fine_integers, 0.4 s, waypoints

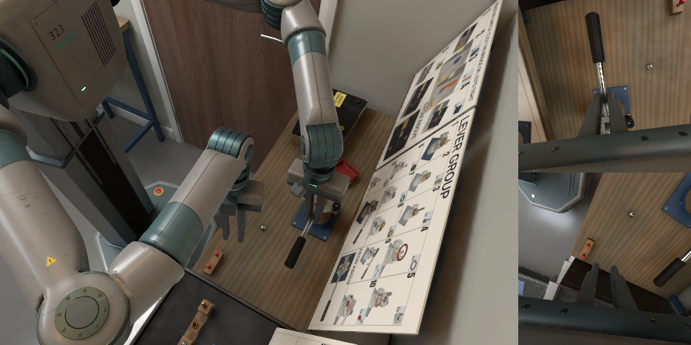R 511 -205 163, 3 -22 -97, 99 14 0, 24. L 682 -83 129, 9 -9 -99, -97 20 -10, 13. Base. Camera 661 -497 903, -16 54 -83, 96 29 0
51076,-20457,16259,19449,22293,-2202,2379,68185,-8272,12878,-19701,24237,-1921,1260,0,0,0

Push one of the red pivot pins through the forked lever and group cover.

45291,-20485,7539,16743,23083,-2892,2379,68178,-8284,12951,-19721,24257,-1971,0,1,-1,-3
